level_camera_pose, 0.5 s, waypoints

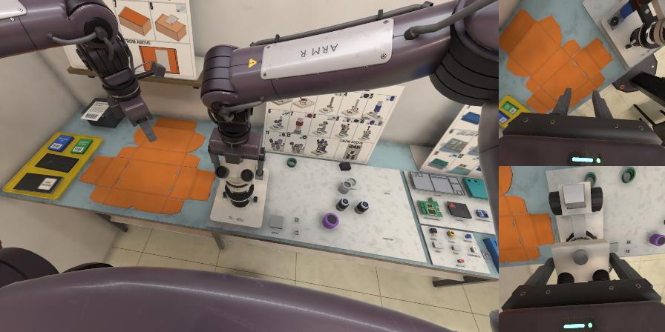R -30 454 312, 1 100 1, 99 0 -17, 105. L -274 407 398, 1 100 0, 58 0 -82, 40. Base. Camera 672, 0 82 57, 100 0 0
R493614328501600501599500483105 L431602349501600500558500418040 B500500500

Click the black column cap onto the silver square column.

R496603329500600500597500476105 L431602349500600500558500418040
